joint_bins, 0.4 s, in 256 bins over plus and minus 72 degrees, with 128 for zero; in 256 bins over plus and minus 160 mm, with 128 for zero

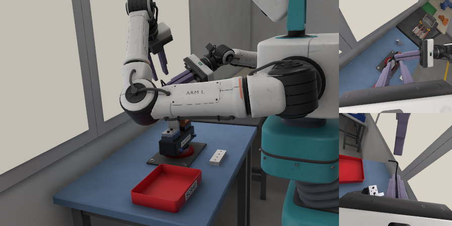R joints 67 66 -61 129 -112 38 -8, 506 -97 1130, 62 68 -39, 77 -44 46, 4. L joints 82 14 -41 89 -96 99 33, 494 -35 1196, 14 -59 -80, -62 -68 39, 30. Torso joints 392. Base. Camera -17 881 1355, 45 -85 -27, -89 -45 -6

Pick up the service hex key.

128 128 128 128 128 128 128 1 128 128 128 128 128 128 128 61 128 130 128 106
